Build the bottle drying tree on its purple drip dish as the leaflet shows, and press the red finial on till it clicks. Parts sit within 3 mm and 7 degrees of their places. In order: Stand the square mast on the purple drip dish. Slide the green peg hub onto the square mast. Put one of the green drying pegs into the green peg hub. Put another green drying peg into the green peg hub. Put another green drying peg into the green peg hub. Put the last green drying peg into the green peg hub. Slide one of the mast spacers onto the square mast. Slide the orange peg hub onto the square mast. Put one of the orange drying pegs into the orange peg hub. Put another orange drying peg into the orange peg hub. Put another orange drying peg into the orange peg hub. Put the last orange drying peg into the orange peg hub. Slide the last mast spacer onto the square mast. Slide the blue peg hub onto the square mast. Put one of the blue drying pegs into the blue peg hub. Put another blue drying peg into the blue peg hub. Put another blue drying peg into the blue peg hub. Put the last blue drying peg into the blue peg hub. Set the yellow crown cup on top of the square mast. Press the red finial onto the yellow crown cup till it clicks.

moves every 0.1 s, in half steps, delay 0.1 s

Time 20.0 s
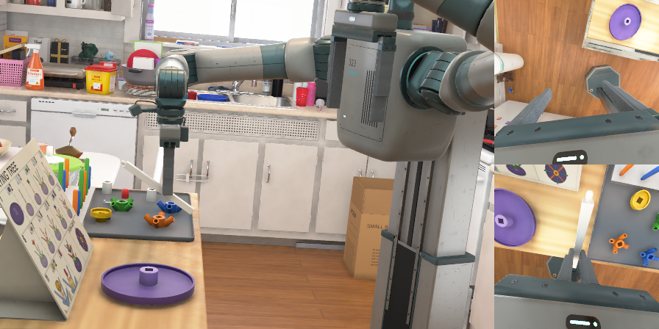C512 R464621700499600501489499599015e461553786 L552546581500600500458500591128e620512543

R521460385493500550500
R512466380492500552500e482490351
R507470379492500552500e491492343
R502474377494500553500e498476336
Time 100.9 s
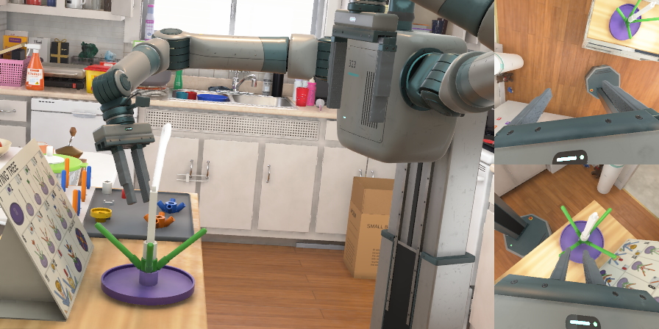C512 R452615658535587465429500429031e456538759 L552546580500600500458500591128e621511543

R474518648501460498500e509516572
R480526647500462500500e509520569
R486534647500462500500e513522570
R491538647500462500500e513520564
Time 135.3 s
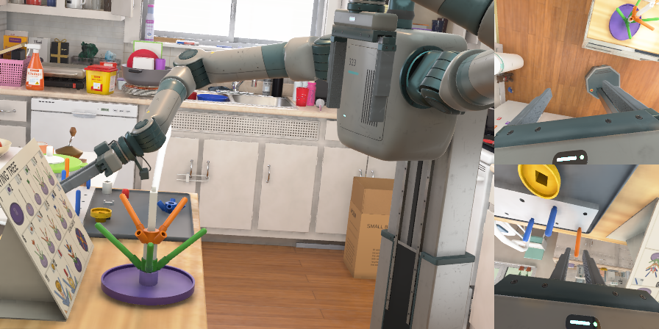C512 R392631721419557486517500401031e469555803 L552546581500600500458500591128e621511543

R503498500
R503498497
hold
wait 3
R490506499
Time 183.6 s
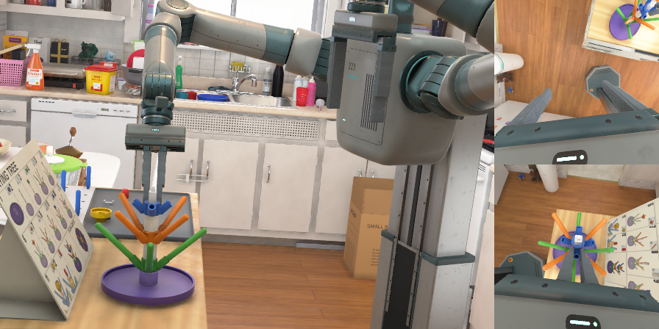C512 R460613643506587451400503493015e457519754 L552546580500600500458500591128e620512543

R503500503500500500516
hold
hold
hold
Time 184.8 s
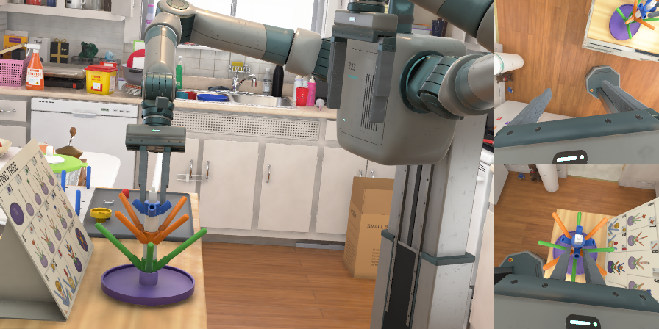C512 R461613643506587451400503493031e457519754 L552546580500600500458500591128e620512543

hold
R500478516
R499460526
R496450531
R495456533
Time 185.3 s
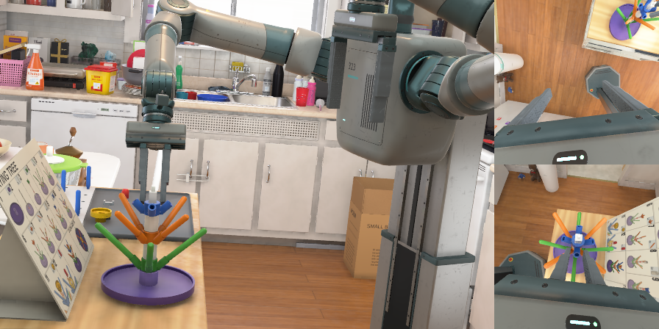C512 R460611644506587451400503493031e457518756 L552546580500600500458500591128e620512543

R486472546503498500500
R470488564504498501500e503498551
R451502593511498502500e505500561
R437510615517496502500e507502568
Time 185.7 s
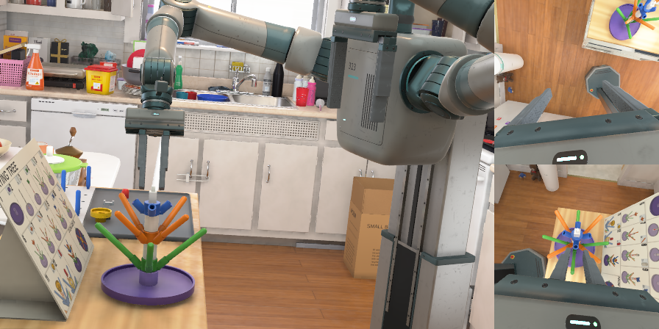C512 R458606651506587452400503493031e458516763 L552546580500600500458500591128e620512543

R428516628521496503500e509506566
R425522634524496503500e508510560
R424528633526494504500e508510549
R421534630527494505500e505514539
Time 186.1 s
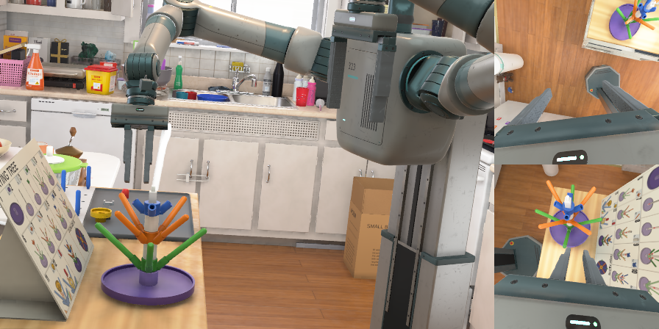C512 R447608670505592461400502491031e459516775 L552546581500600500458500591128e620512543

R419538629527494505500e505512531
R419542626527496505500e503516524
R419544626527496505500e501518517
R419544626527496505500e499522513
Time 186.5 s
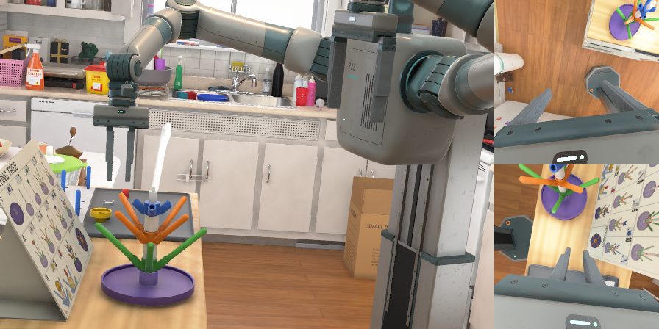C512 R433614691504597475401501488031e460518782 L552546581500600500458500591128e620512543

R419544626527494505500e499524510
R419542626524494505500e498538514
R420542624524494505500e498540511
R420540624522496506500
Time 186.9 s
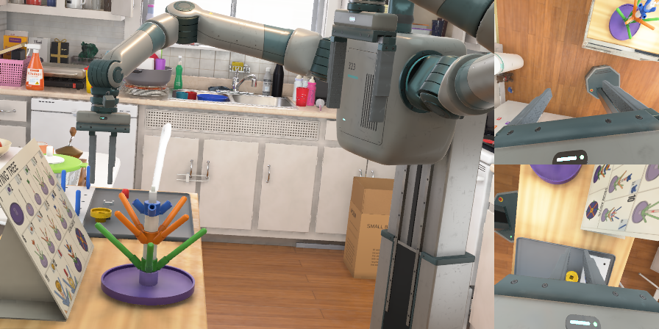C512 R420622711502599490401501485031e461522785 L552546581500600500458500591128e620512543

R426540618517498505500
R431538607
R446532586506500502500
R460526564
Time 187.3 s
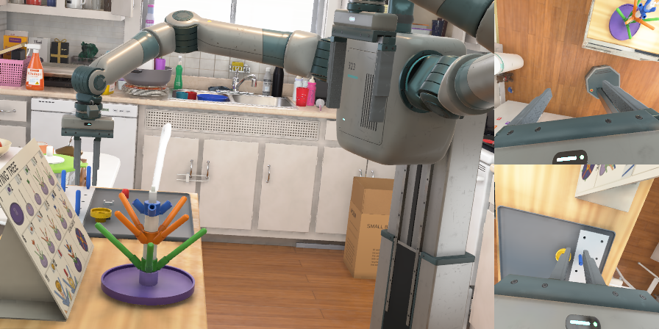C512 R407628731501600500401500483031e461528788 L552546581500600500458500591128e620512543

R478518537e497512495
R490514518e497508492
hold
hold
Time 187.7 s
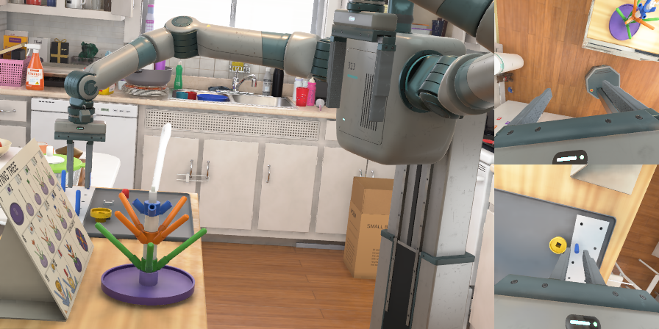C512 R401633739500600501401500483031e461531789 L552546581500600500458500591128e620512543

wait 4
R503498500
hold
hold
R503514500
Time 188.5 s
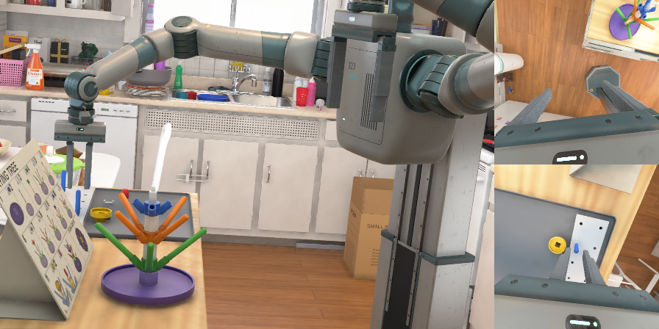C512 R401633739500600501401500483031e461531789 L552546581500600500458500591128e620512543

R503530500
R503546500
R503550500
R504546501
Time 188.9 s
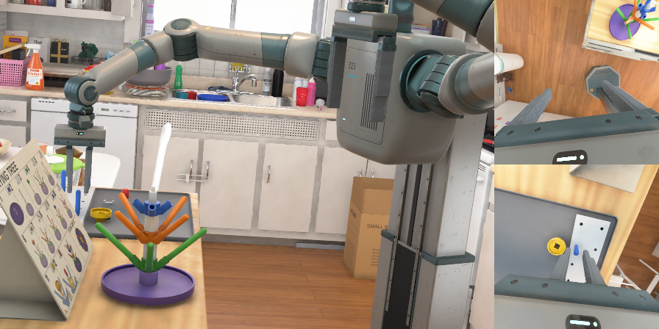C512 R401637738500600501401500483031e461534788 L552546581500600500458500591128e620512543

R504536501
R504522501
hold
hold
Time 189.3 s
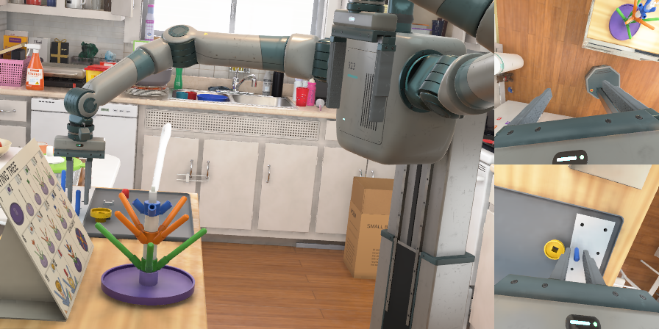C512 R401644738500600501401500483031e460538787 L552546581500600500458500591128e620512543

R502500501500498500469
hold
hold
R503498500
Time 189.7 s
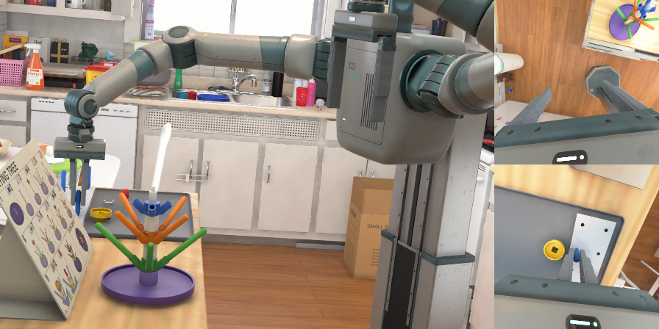C512 R401645738500600501402500483012e460538787 L552546581500600500458500591128e620512543

hold
hold
R502478501e498486499
R502460501e502476501
R504452498
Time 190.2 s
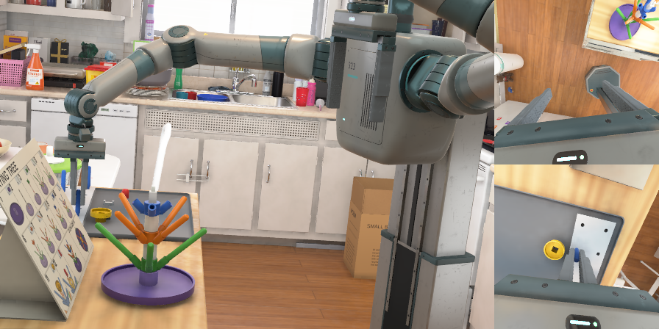C512 R401643738500600501402500482012e460538787 L552546581500600500458500591128e620512543

R509456492498502499500
R524458473496502499500
R539452449489502498500
R557446425481502497500e507476517
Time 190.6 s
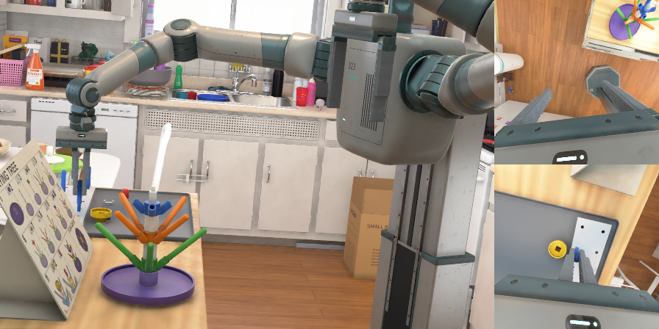C512 R404635735500600499401500483012e461532789 L552546581500600500458500591128e620512543

R570440407471502496500e509478524
R578434396464502495500e512478529
R581434393461502493500e512488529
R580434390460502494500e510492525
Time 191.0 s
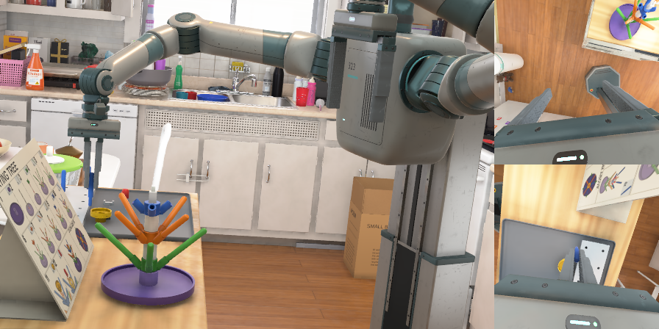C512 R414627721501599484401499484012e462529793 L552546581500600500458500591128e620512543

R580436390460502494500e508496521
R582440388460502494500
R582442385460502494500
R583448384458504493500e500512503
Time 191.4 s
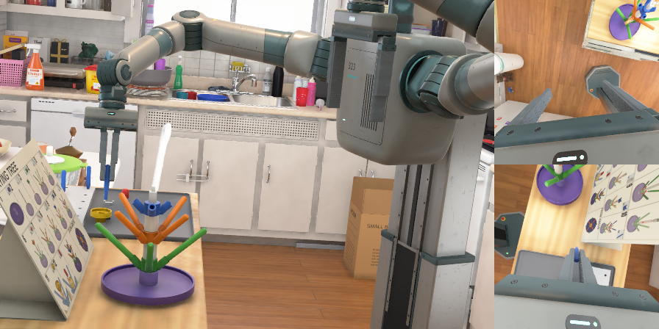C512 R429616700504592461401499486012e465527798 L552546581500600500458500591128e620512543

R583448384458504493500
R583448384460504494500
R581448383460502494500e492514482
R581450383463502494500e488508474
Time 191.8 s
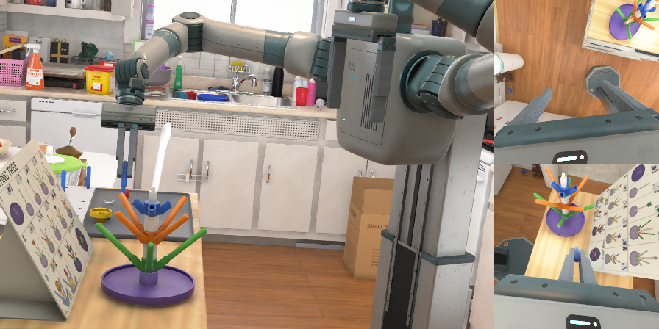C512 R440608684506583444401499488012e465528798 L552546581500600500458500591128e620512543

R582452385467502495500
R577456394477502496500
R569462406486500498500
R553472427
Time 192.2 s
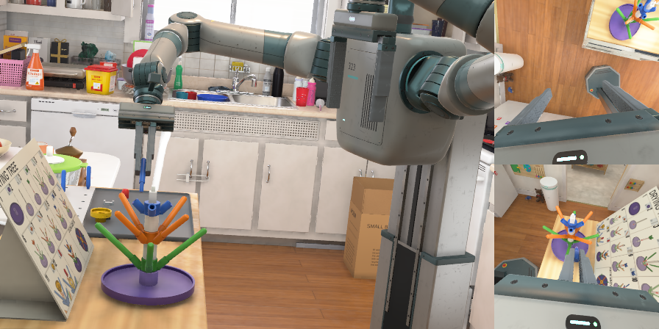C512 R453601665507572431401500490012e463528793 L552546581500600500458500591128e620512543

R539484446e485482447
R523492467e490486462
R513498482
hold
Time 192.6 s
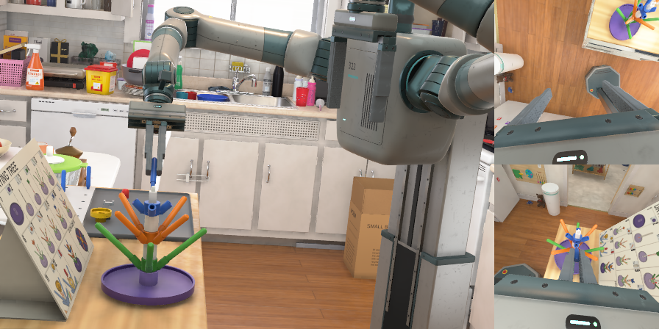C512 R459598656508571430401500489012e460525785 L552546580500600500458500591128e620512543

hold
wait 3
R503504497
R502508494
R504514490
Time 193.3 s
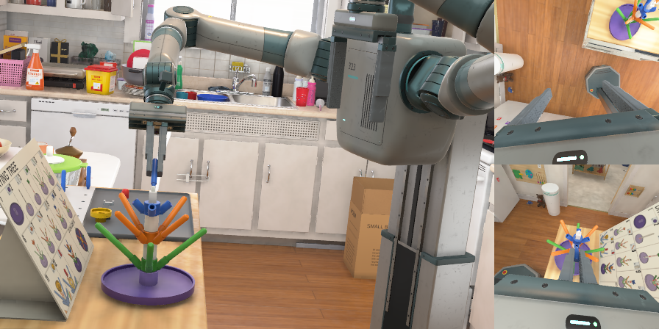C512 R459599655508571430401500489012e460524783 L552546581500600500458500591128e620512543

R503516487
R503516484
R505518483
R505518483
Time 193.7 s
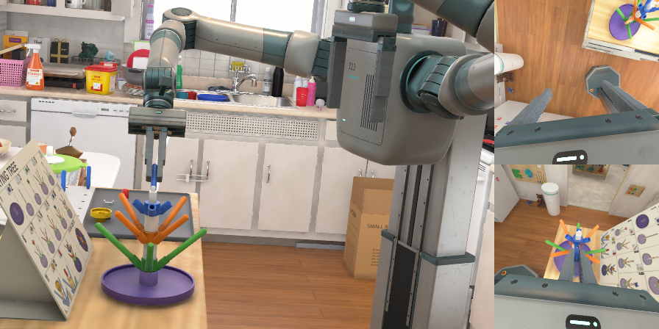C512 R459602653508571430401500489012e459526780 L552546581500600500458500591128e620512543

R505518483
R502512489
hold
hold
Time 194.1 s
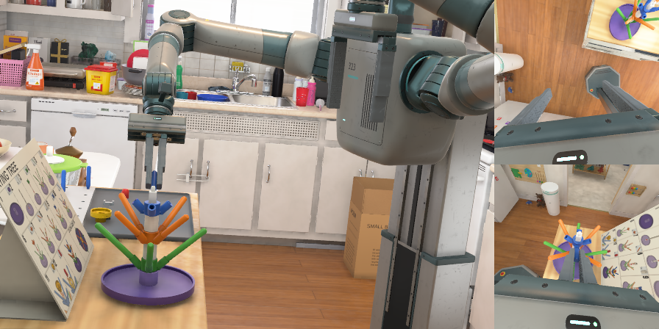C512 R460605650508571430401500489012e458527777 L552546581500600500458500591128e620512543

hold
R502500501502500501515
hold
hold
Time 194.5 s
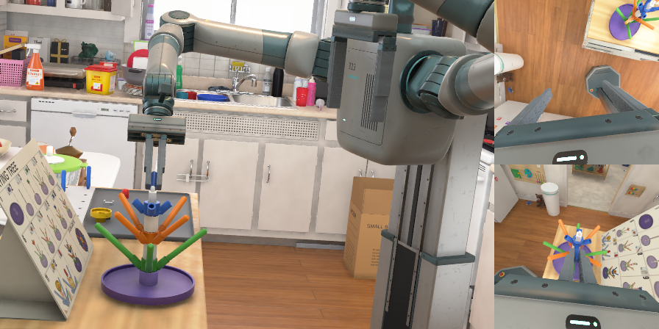C512 R460605650507571430401500489027e458527776 L552546581500600500458500591128e620512543

R503498503
hold
hold
hold
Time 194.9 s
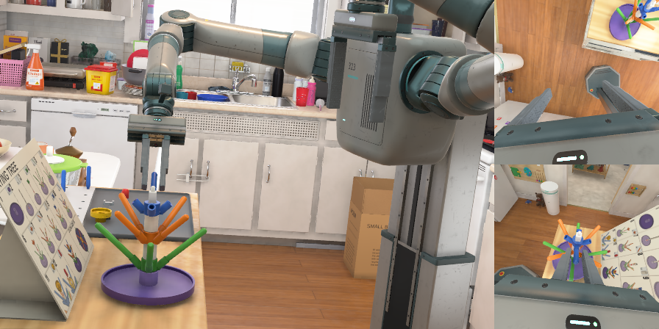C512 R460605649507571430401500489027e458527776 L552546581500600500458500591128e620512543

hold
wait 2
R500480518
R498464538
R494446561e518476564
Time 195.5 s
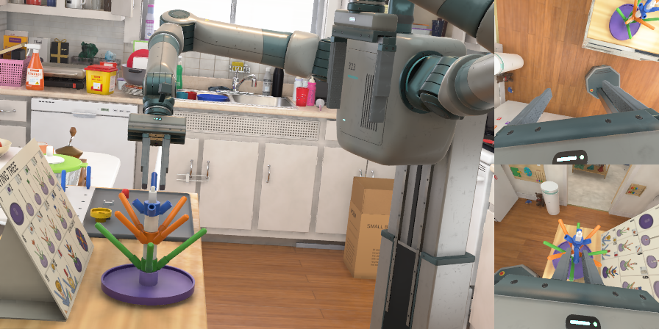C512 R459603651507571430401500489027e459526779 L552546580500600500458500591128e620512543

R490444581500502500505
R480454605500504500500
R469470624501506498500
R457492638503512497500e549516620
